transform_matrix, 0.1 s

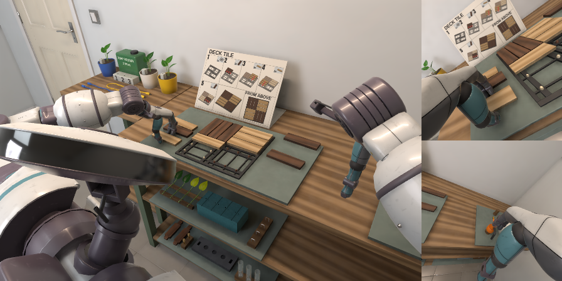R 644 -265 276, 0 0 -100, 97 -26 0, 119, tips 21 -14 152, 30 130 154, 6 130 155. L 661 537 34, 2 1 -100, -99 -15 -2, 50, tips 21 -23 153, 29 -93 154, 6 -94 154. Base. Camera 56 -382 753, 56 59 -57, 70 -72 -6
right matrix: 0.262 0.965 0.002 0.644 0.965 -0.262 0.000 -0.265 0.000 0.002 -1.000 0.276; gripper: 0.119; thumb: 0.021 -0.014 0.152; index: 0.030 0.130 0.154; middle: 0.006 0.130 0.155
left matrix: 0.152 -0.988 0.015 0.661 -0.988 -0.152 0.005 0.537 -0.003 -0.016 -1.000 0.034; gripper: 0.050; thumb: 0.021 -0.023 0.153; index: 0.029 -0.093 0.154; middle: 0.006 -0.094 0.154
base: 0.000 0.000 0.000

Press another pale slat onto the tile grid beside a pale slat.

right matrix: 0.262 0.965 0.002 0.644 0.965 -0.262 0.000 -0.265 0.000 0.002 -1.000 0.277
left matrix: 0.152 -0.988 0.015 0.662 -0.988 -0.152 0.004 0.537 -0.001 -0.015 -1.000 0.030; thumb: 0.021 -0.022 0.153; middle: 0.006 -0.093 0.155
